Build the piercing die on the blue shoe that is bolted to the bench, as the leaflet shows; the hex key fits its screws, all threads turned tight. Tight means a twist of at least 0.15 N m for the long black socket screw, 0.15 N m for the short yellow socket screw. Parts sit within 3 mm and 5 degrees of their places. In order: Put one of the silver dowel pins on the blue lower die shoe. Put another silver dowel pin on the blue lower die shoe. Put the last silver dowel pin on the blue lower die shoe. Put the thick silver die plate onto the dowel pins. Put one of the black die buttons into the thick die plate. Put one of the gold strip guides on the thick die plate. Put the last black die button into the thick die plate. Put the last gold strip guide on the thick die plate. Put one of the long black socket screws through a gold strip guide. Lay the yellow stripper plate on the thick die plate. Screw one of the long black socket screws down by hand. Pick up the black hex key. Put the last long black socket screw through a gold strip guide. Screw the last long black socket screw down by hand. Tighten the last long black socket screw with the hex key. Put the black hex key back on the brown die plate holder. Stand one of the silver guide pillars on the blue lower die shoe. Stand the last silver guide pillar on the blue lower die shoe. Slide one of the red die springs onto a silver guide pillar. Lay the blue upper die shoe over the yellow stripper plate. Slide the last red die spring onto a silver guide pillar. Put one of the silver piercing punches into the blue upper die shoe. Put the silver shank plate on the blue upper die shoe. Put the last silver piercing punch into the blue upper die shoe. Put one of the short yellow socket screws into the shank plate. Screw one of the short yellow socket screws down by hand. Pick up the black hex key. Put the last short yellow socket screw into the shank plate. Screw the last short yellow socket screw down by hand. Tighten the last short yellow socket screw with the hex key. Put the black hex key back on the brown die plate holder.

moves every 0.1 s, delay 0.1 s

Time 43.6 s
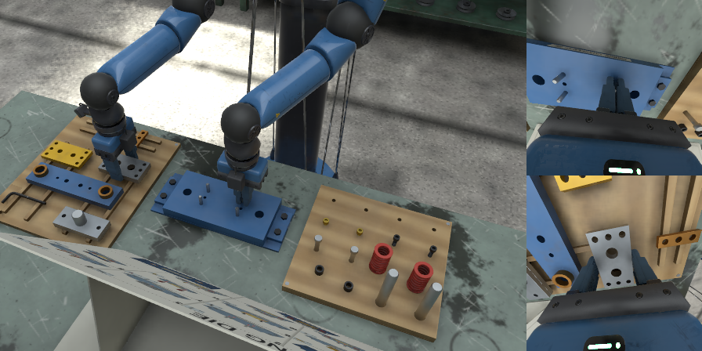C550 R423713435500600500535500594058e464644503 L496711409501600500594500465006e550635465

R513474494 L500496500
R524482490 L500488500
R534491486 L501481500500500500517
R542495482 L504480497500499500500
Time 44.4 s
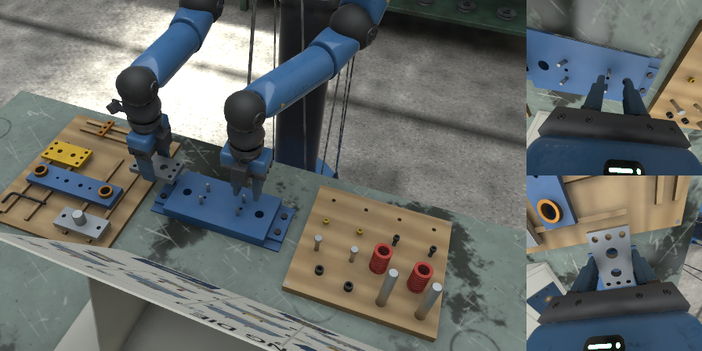C550 R449702424500600500535500594058e470644501 L499701406501600499595499470034e552636465

R548498479 L532497465498485501500
R547499480 L533497463497484500500
R543499481 L533497464497485500500
R535499484 L532498465497485500500
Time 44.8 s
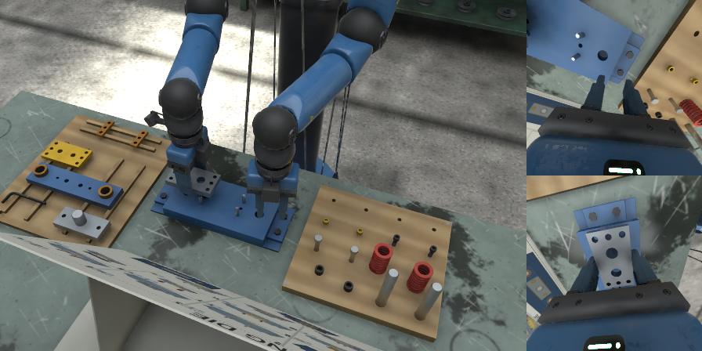C550 R470702415500600500535500594058e473643495 L512700391500600496600499492034e556635460

R527499488 L532498466497485500500
R517498493 L531499468497486500500
R509498497 L529500469497487500500
R504498498 L523503476498490500500
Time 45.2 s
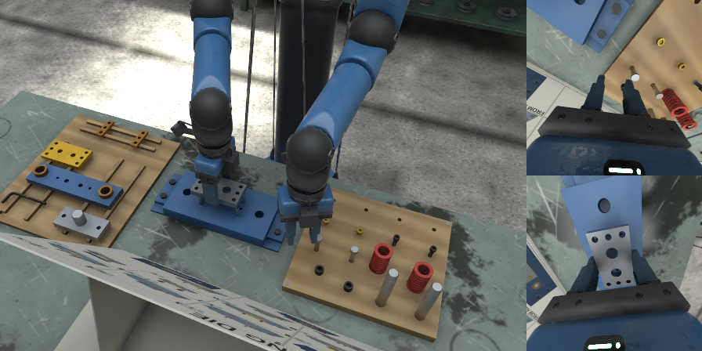C550 R482703409500600500535500594058e477641489 L527699375501600492599500514034e560632452

R502498499 L516506484499492500500
L508512491
L503516497499499499500
L501513499
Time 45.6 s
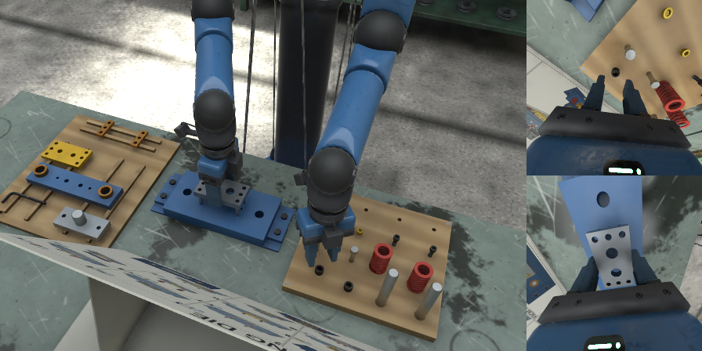C550 R484703409500600500535500594058e477641489 L534703367502600491596500526034e561629446

L500508501
L500503501
L500501501
hold
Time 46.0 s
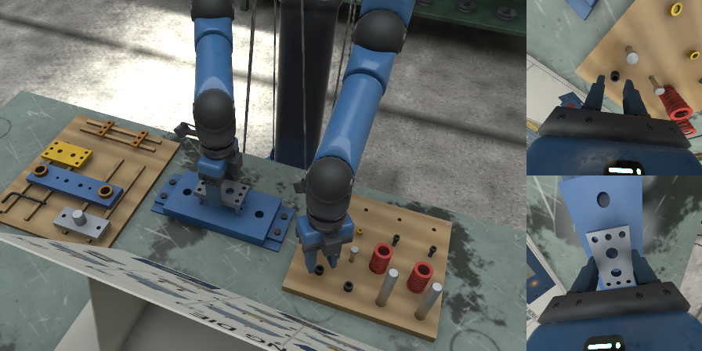C550 R484703409500600500535500594058e477641489 L535707367503599490596500526034e560628445

L500500501
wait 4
R500497501
L501499501
hold
L500499501
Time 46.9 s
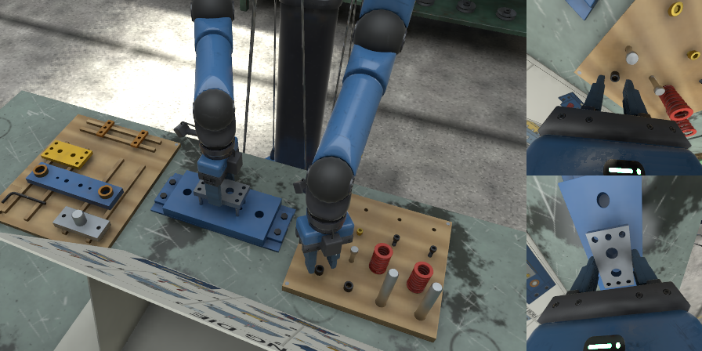C550 R483703409500600500535500594058e477641489 L535707367503599490596500526034e560628445

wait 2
R501499500
R500501500
R500502500
R500503500500500501500
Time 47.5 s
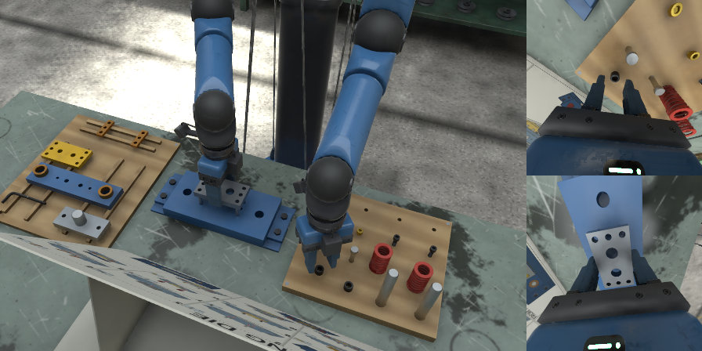C550 R483703409500600500535500594058e477641489 L535707367503599490596500526034e560628445

R500503500
R500503500
R500503501
R500503501
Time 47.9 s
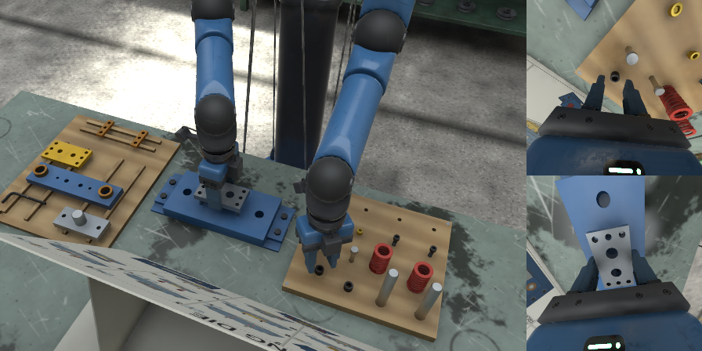C550 R483706409499600500535500594058e477640488 L535707367503599490596500526034e560628445

R501503501
R501503501
R500503500
R500503500
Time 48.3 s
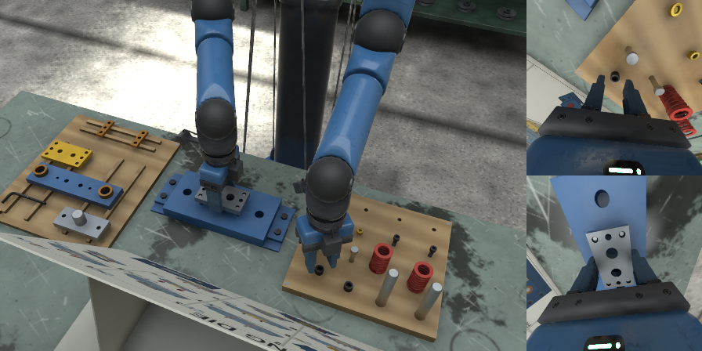C550 R484708409499600500535500594058e477640488 L535707367503599490596500526034e560628445

R500503500
R500503501
R500503501
R500503501
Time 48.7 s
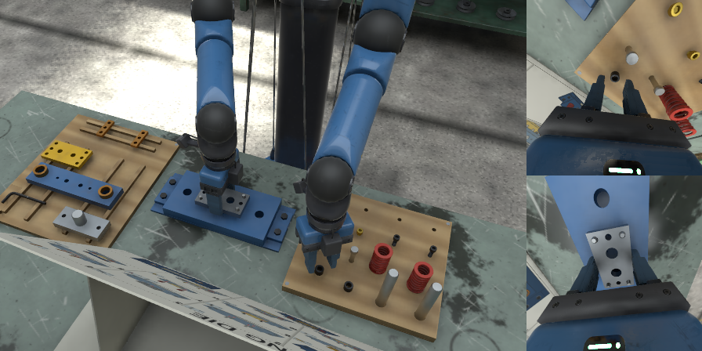C550 R483711409499600500535500594058e477640488 L535707367503599490596500526034e560628445

R500501501
R500500501
hold
hold
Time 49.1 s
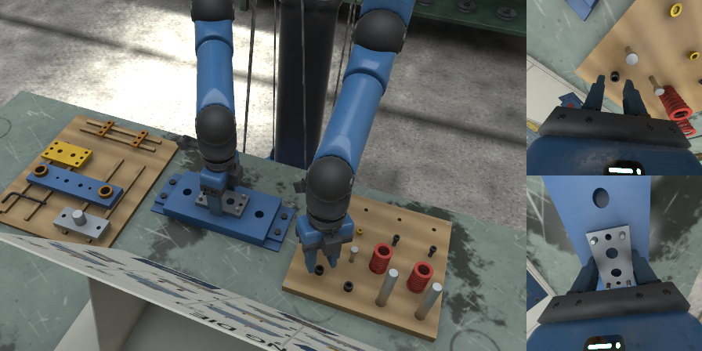C550 R483712409500600500535500594058e477640487 L535707367503599490596500526034e560628445

R500500500500500500510 L500505501
R501498500 L501510502
L500511502
R500496501 L500509501500500501465
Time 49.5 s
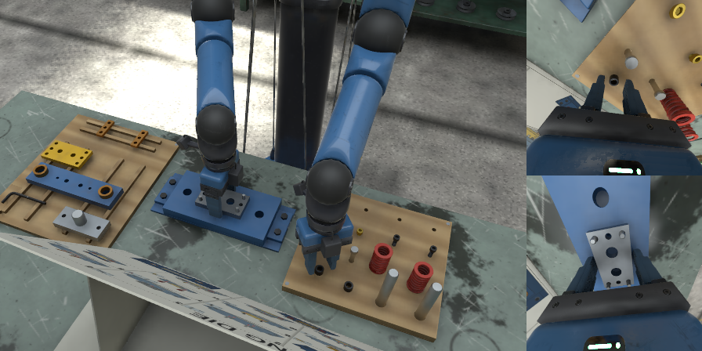C550 R484711409500600500535500594068e477640487 L535710367503599490596500526034e560628444

R500488501 L500505500
R499480501500500500467 L500502500
R497479503500502500500
R494482506500504500500 L500500500
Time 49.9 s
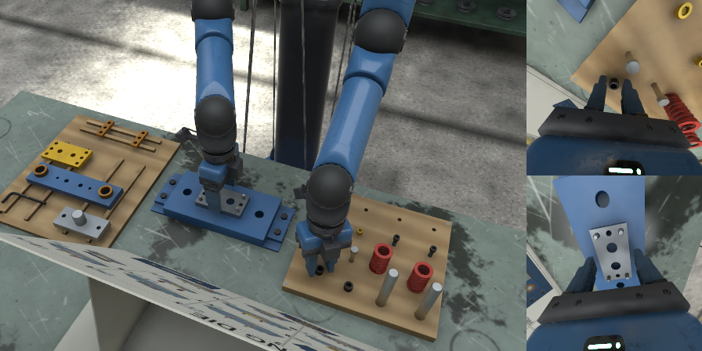C550 R483705409500600500535500594068e477640488 L535712368502600490596501526021e560627444

R490489510500507500500
R485495514500510500500
R479498519500514500500
R474499523501517500500
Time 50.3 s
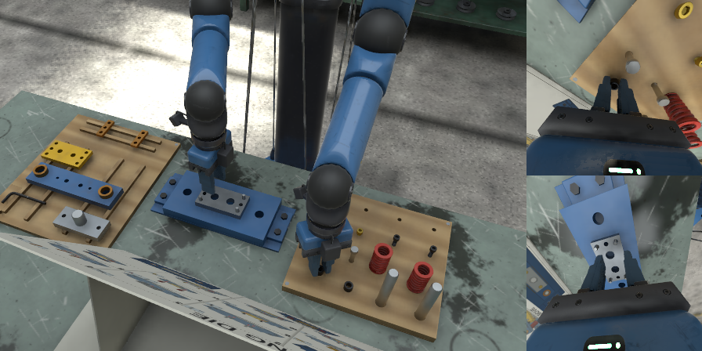C550 R478701414500600500547501588035e476642493 L535712367502600490596501526016e560627443

R475500524501517500500
R477501522500517500500
R480502519500517501500
R482502517500517501500
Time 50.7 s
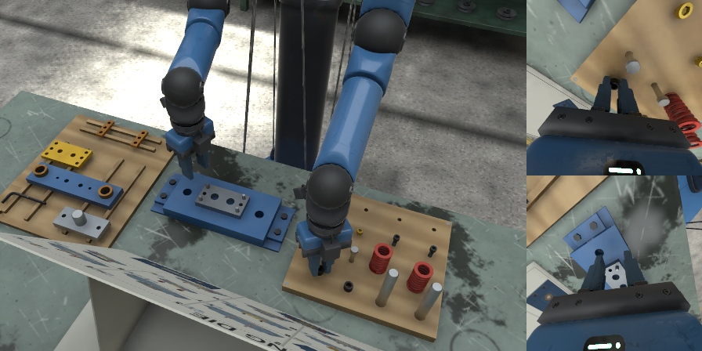C550 R467701424500600500569500573035e473644503 L535712367502600490596501526016e560627443

R481503518500518500500
R480503519500518500500
R479503519500517500500
R479503519500517500500
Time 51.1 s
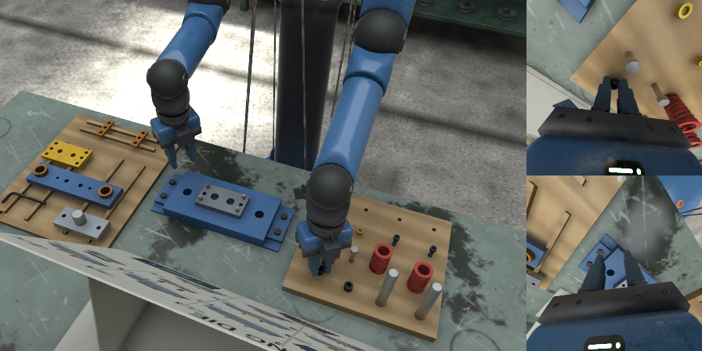C550 R458702432500600500586500551035e473645510 L535712367502600490596501526016e560627443

R480503519500518500500
R480503519500518501500
R479503519500517501500
R479503519500517500500
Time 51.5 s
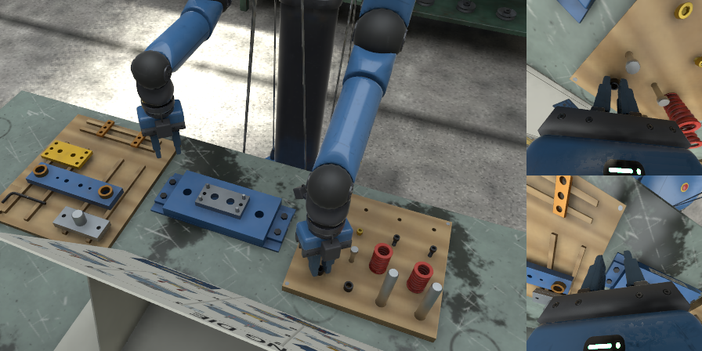C550 R449704441500600500597500526035e474646516 L535712367502600490596501526016e560627443

R479502519501518500500
R480503520501518500500
R479503520500517500500
R479502519500517501500
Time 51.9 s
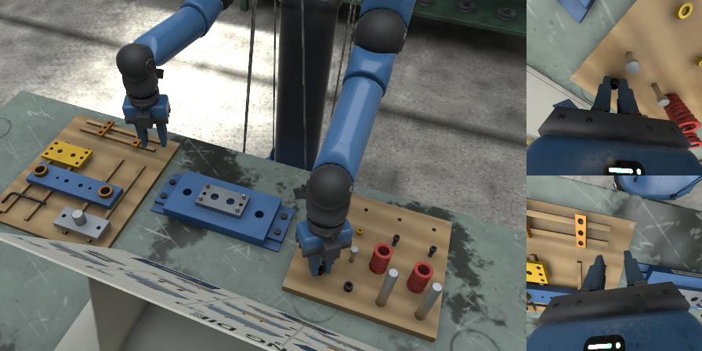C550 R439705449500600500600500498035e475646520 L535712367502600490596501526016e560627443

R480503519500517501500
R482503518500516500500
R485502514500513500500
R488501510500509501500
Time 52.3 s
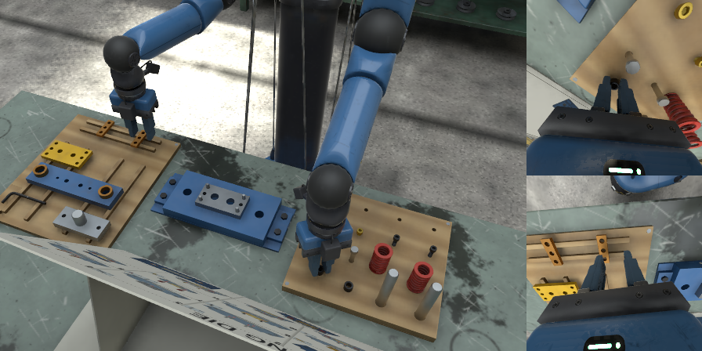C550 R431706457500600500596500474035e477646522 L535712368502600490596501526016e560627443

R493501507501506501500
R496500504501504500500
hold
R499500501
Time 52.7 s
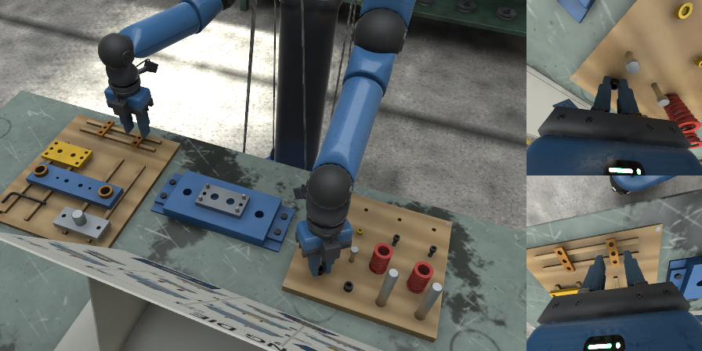C550 R428707460500600500594500465035e477646522 L535712368502600490596501526016e560627443

hold
R500500500
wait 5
L500500499
hold
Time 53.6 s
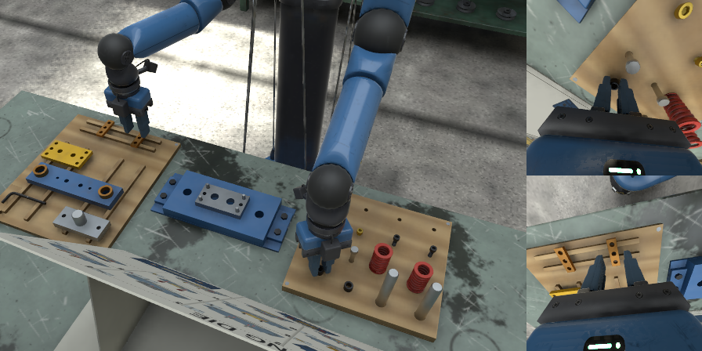C550 R427707460500600501594500465035e477646522 L535712367502600490596501526016e560627443

L500500500
hold
hold
R500507501499500500500 L500490501
R500514502 L500479501
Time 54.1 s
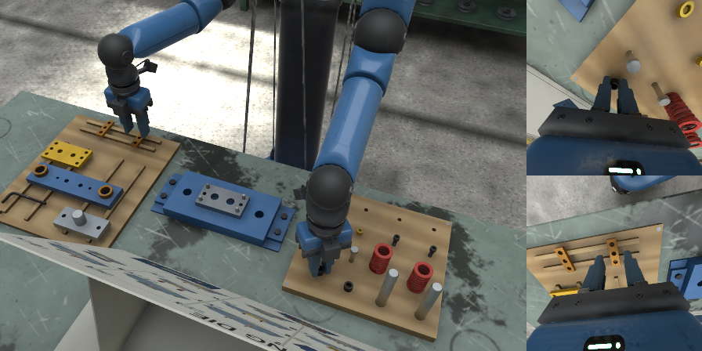C550 R427707460500600501594500465035e477646522 L535712367502600490596501526016e560626443

R500515501 L500471500
R500512501500500500465 L499470501
R500507500 L495478504501497500500
L490488509501494500500
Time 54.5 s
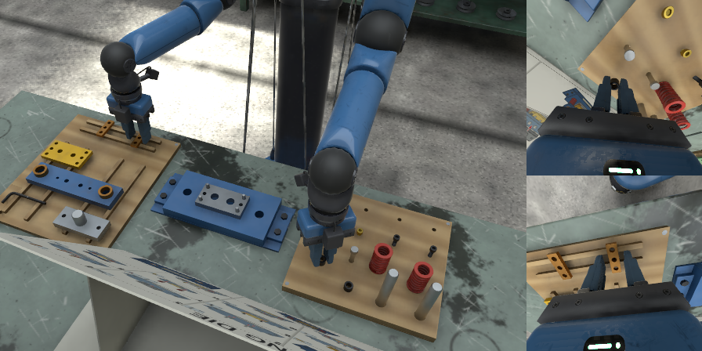C550 R427713460500600500594500466035e477646522 L534701367502599490596501526016e561629447

R500501500 L483495515500490500500
L478499519500486500500
L474501522501484500500
L472501524501483500500
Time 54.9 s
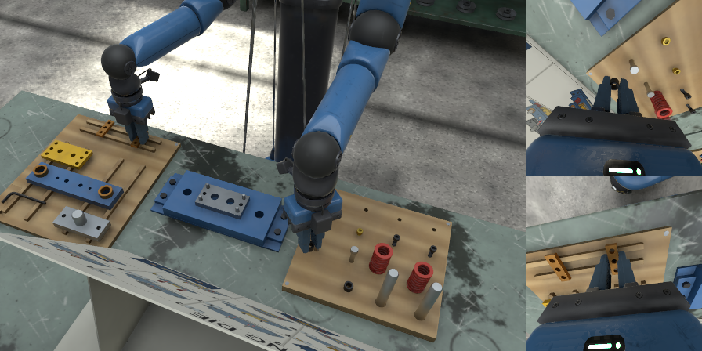C550 R427714460500600500594500466017e477646522 L527698373503600491591501541016e559631451

L472502526500483500500
L471502525500483500500
L471501525501483500500
L471501525501483501500
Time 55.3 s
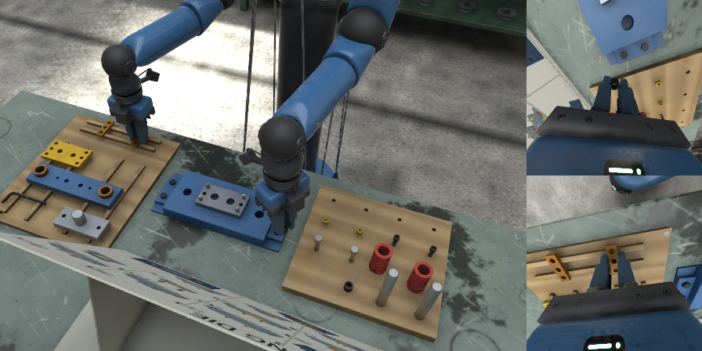C550 R427714460500600500594500466017e477646522 L515699384506600492578500563016e554632456

L470502525500483501500
L470502526500483500500
L471501526500483500500
L472501524500483500500
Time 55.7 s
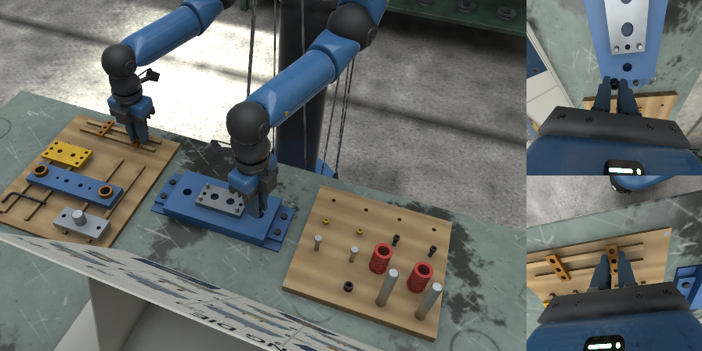C550 R427714460500600500594500466017e477646522 L501700396507600495558500581016e549632459

L475501521500485500500
L480501518500488500500
L487504512500492500500
L492506506500496500500
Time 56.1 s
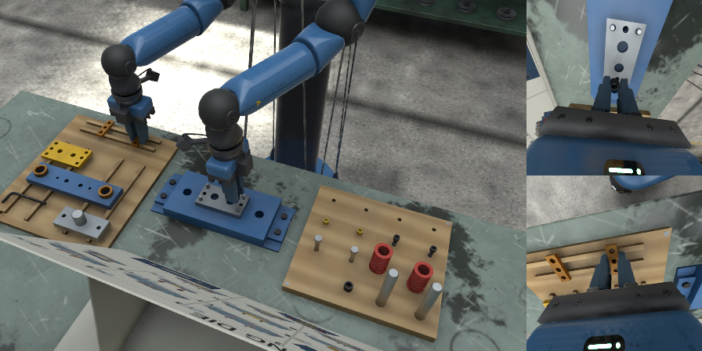C550 R427714460500600500594500466017e477646522 L490700405509600496538500592016e543631461

L497507503
L499506501
L500504500
hold
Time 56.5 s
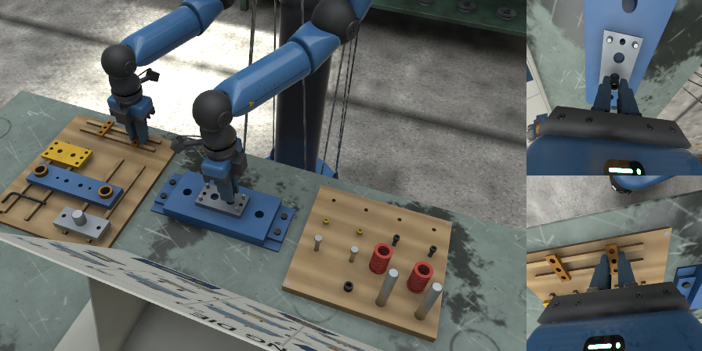C550 R427714460500600500594500465017e477646522 L488703407509600496535500594016e541630461

hold
hold
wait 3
L500503500495500502500
L499505500490500504500
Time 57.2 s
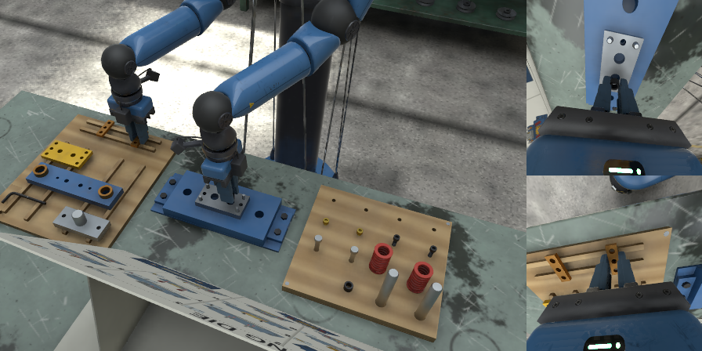C550 R427714460500600500594500465017e477646522 L488704407509600495535502594016e541630461

L499505500488500505500
L500504501489500505500
L501503501493500503500
L500503501
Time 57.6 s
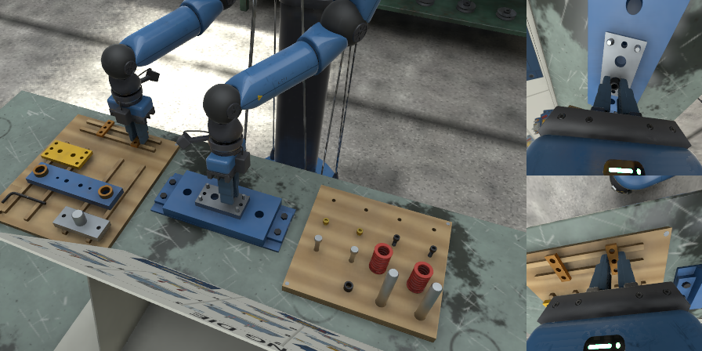C550 R427714460500600500594500466017e477646522 L488706407502598479535519592016e547635469

L500502501
L501502501502500499500
L501501501505500498500
L500500501507499497500
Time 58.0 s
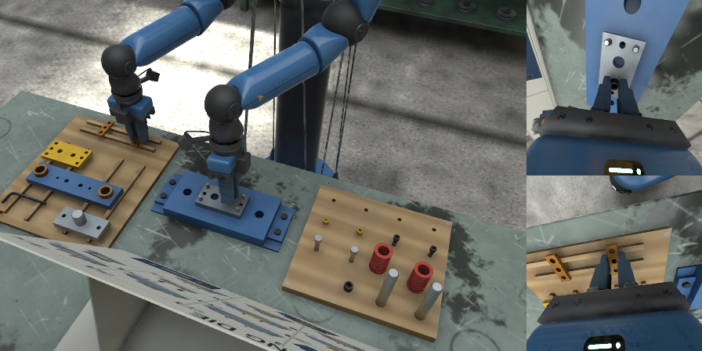C550 R427714460500600500594500466017e477646522 L488707407502598480535518592016e548636470

L500501500509500496500
L500502500510500496500
L500502500508500497500
L500501500505500498500
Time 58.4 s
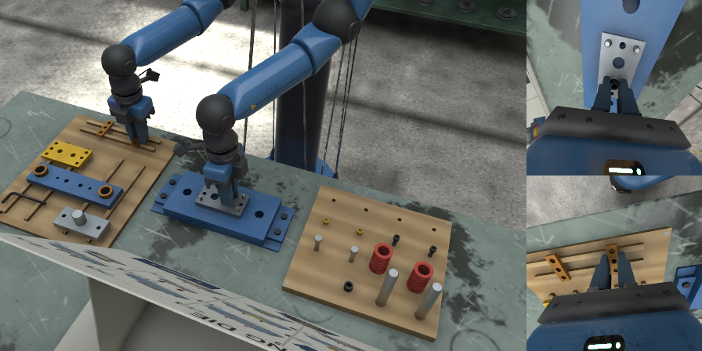C550 R427714460500600500594500466017e477646522 L488708407508599494535503594016e542631463

L500501500
L500502500
hold
hold
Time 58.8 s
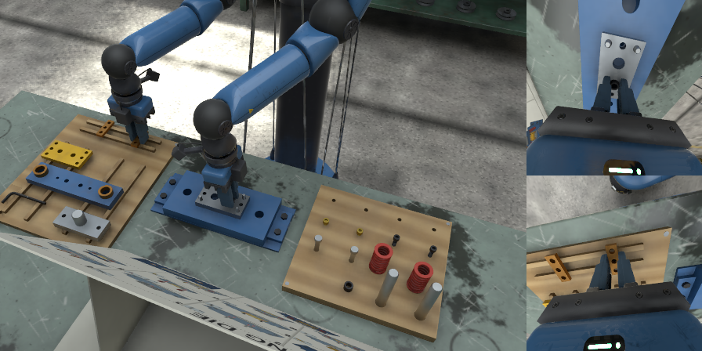C550 R427714460500600500594500466017e477646522 L488708407509600497535500594016e540629460

hold
L500501500500500500511
hold
L500500500
L500499500
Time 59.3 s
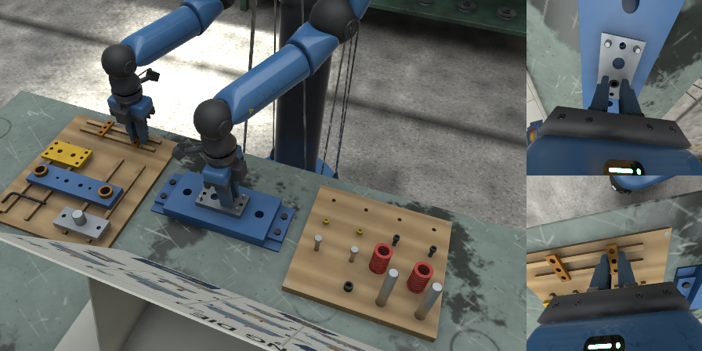C550 R427714460500600500594500465017e477646522 L488708407509600497535500594027e540629460

L500496499
L500494500500500500485
L500495500
hold
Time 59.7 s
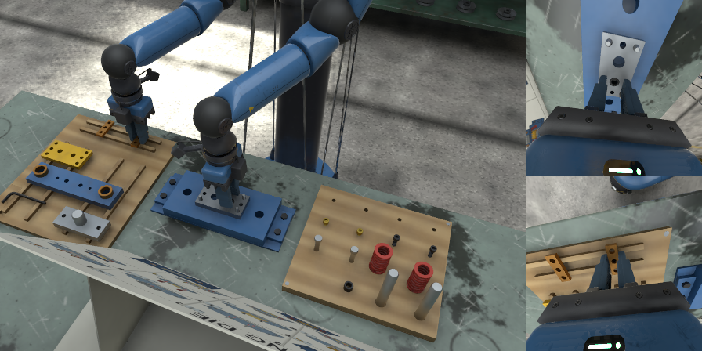C550 R427714460500600500594500465017e477646522 L488707407509600497535500594026e541629461

L500500500
L500501500
L500503500
L500505500
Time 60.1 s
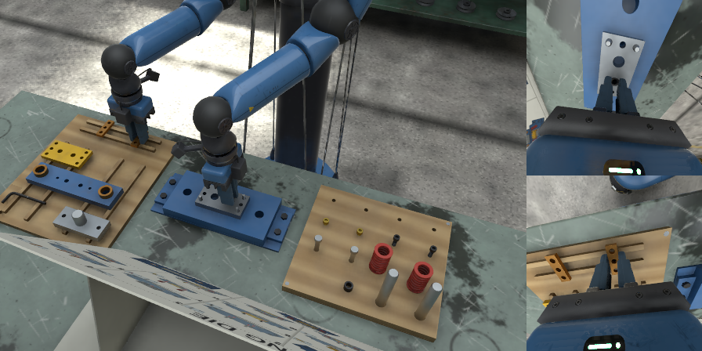C550 R427714460500600500594500466017e477646522 L488707407509600497535500594012e541629461

L500505500
L500503500
L501493500
L502483500500501500537
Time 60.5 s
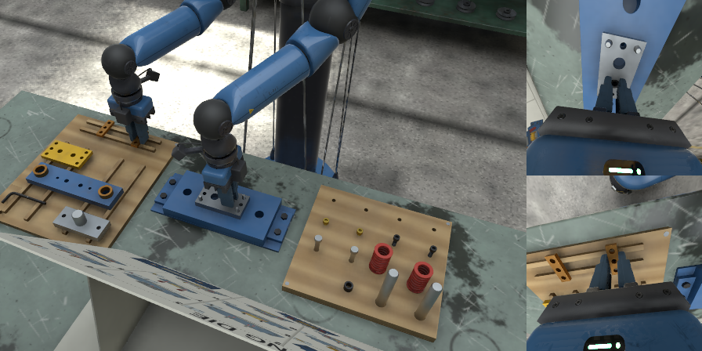C550 R427714460500600500594500466017e477646522 L488708407509600497535500594012e540629460

L504482499500503500500
L508488500500506500500
L512491499500510500500
R501499500 L515493498500513500500
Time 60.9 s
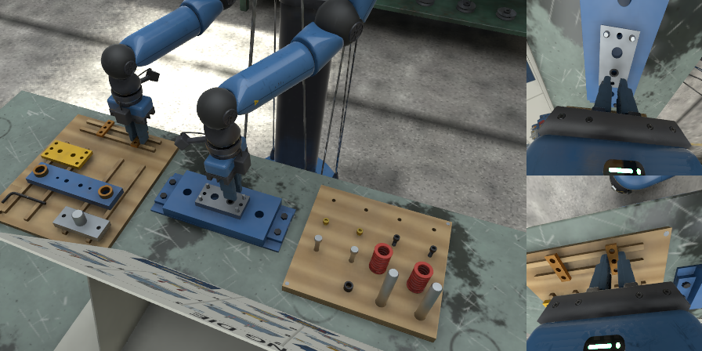C550 R427714460500600500594500466017e477646522 L491701407508600496541500591022e543631462

R502492498 L518493497500516500500
R505485495 L521493498500517500500
R514486489 L522493498500517500500
R524491481 L522493497499518500500
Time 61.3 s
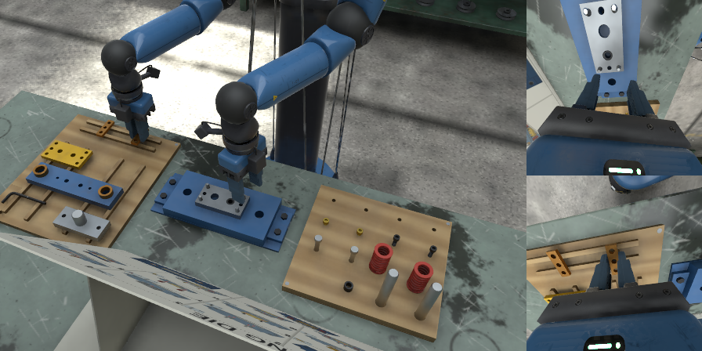C550 R429710459500600500594500465017e477646523 L499698406507600494562500578049e550636466

R532493474 L522492497499518500500
R536492469 L521493497500517500500
R539491466 L521493498500518500500
R540491466 L521493498500518500500
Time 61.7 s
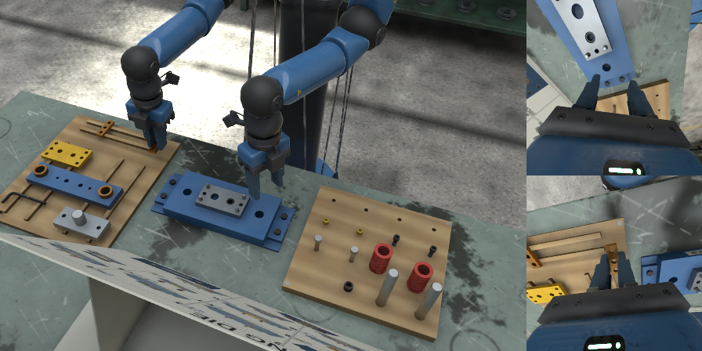C550 R444706447499600500594501465017e476646521 L509695405504600492581501558049e557639470

R540491467 L521493497500517500500
R540491467 L522492497500517500500
R540492466 L523492497499518500500
R540494466 L523493497499518499500
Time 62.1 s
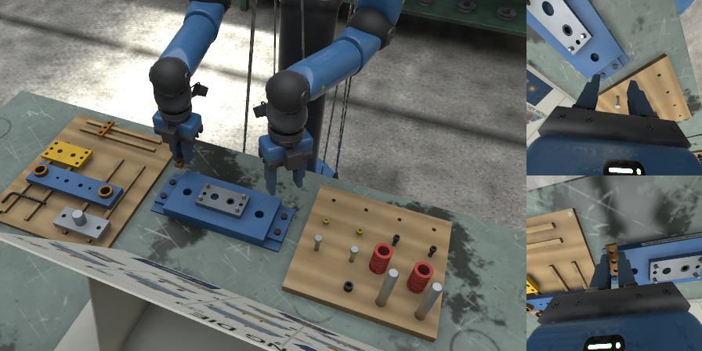C550 R462703432499600500594501465017e473646513 L518691404501600491594502534049e563641473

R540497466 L523492497498517499500
R540499466 L523492497498517499500
R539500467 L523492498499518499500
R537500468 L522492498499518499500
